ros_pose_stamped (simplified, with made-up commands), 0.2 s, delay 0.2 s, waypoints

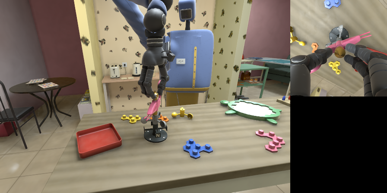R 770 -201 208, 0 0 -100, 77 -64 0, 29, tips 0 -26 177, 15 25 178, -15 25 178. Camera 1355 -154 403, -93 -14 -34, -14 99 -4
pose: {position: {x: 0.7699, y: -0.2008, z: 0.2079}, orientation: {x: 0.905, y: 0.424, z: 0.002, w: 0.001}}
gripper: {position: 0.0289}
thumb: {thumb_x: 0.0000, thumb_y: -0.0262, thumb_z: 0.1772}
index: {index_x: 0.0152, index_y: 0.0253, index_z: 0.1782}
middle: {middle_x: -0.0152, middle_y: 0.0251, middle_z: 0.1783}

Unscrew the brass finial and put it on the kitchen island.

pose: {position: {x: 0.7710, y: -0.1998, z: 0.2073}, orientation: {x: 0.999, y: 0.040, z: 0.002, w: 0.001}}
gripper: {position: 0.0297}
thumb: {thumb_x: 0.0000, thumb_y: -0.0271, thumb_z: 0.1772}
index: {index_x: 0.0152, index_y: 0.0250, index_z: 0.1781}
middle: {middle_x: -0.0152, middle_y: 0.0249, middle_z: 0.1781}
